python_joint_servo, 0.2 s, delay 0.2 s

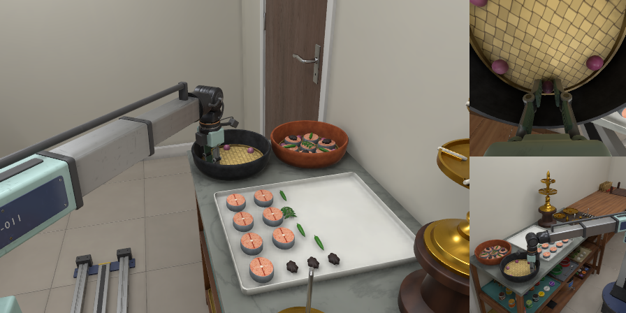R joints 37 86 202 200 0 -85 23, 734 -520 28, 0 0 -100, -87 -50 0, 22. Torso joints 613. Base. Camera -326 -384 647, 86 -17 -48, -21 -98 -3
arm.servo_j([0.650, 1.493, 0.202, 0.200, 0.000, -1.492, 0.395])
arm.gripper.move(0.022)
torso.move(0.613)
base.move(0.000, 0.000, 0.000)

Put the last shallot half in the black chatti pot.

arm.servo_j([0.650, 1.499, 0.202, 0.200, 0.001, -1.497, 0.395])
arm.gripper.move(0.037)
